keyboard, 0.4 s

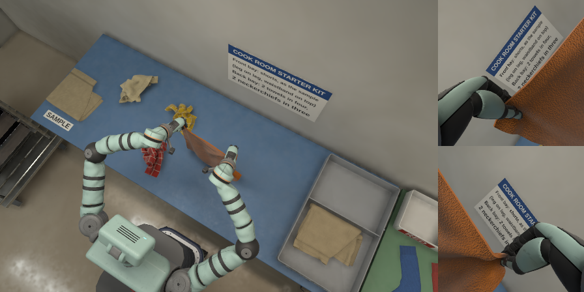R 33 1262 426, 17 95 27, 34 -32 89, 0, tips 12 33 104, 18 40 105, 4 35 101. L -183 1273 556, 17 95 28, -63 32 -71, 0, tips 13 -34 106, 19 -45 106, 3 -41 106. Base. Camera 1707, -2 94 34, 100 2 0

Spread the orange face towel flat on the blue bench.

R> a13 f21 s21 k2 j1 L> a13 f23 s22 k2 j1
